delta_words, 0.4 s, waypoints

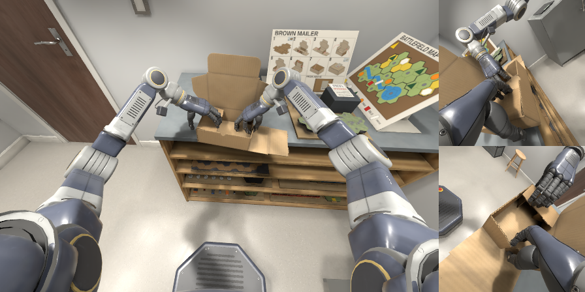R 144 490 482, 19 98 1, -98 19 5, 25, tips 17 48 122, 21 62 125, 3 113 122, -13 110 120, -29 108 100. L -60 445 463, 14 99 6, -99 14 0, 90, tips 15 3 125, 22 -99 124, 7 -104 123, -11 -96 122, -28 -97 106. Base. Head 3 51. Camera 1367, 0 78 63, 100 0 0

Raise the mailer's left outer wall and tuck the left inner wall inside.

R right 1 down 7 tipnear 1 ccw 1 tipright 1 close 14t501505498i500489497m501496501r500501501l500500500 L left 12 down 39 away 14 tipnear 3 cw 4 tipleft 8 close 15t500500500i497512503m498532502r497503501l500500500
